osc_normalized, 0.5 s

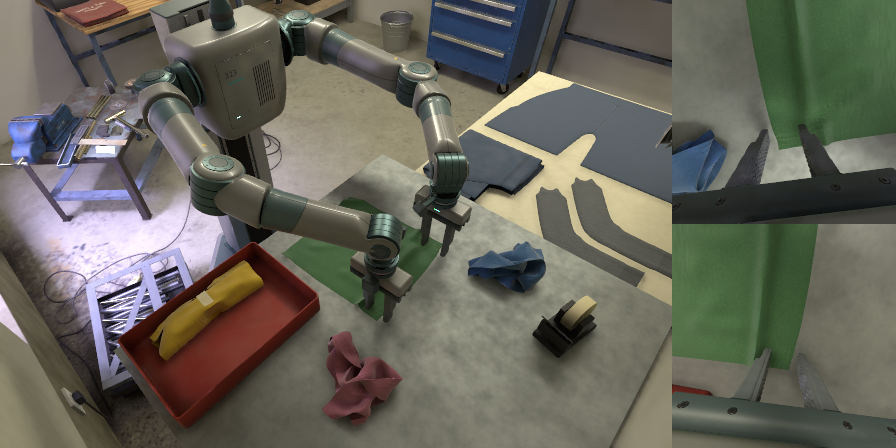R 783 -181 13, -1 -1 -100, 100 8 -1, 41. L 760 65 13, -1 0 -100, -100 -8 1, 48. Base. Camera 1126 -593 887, -51 45 -73, 70 71 -5

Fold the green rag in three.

[0.010, -0.003, -0.001, -0.003, -0.005, 0.001, 0.43, 0.009, 0.002, -0.002, 0.000, 0.000, 0.000, 0.34, 0.000, 0.000, 0.000]
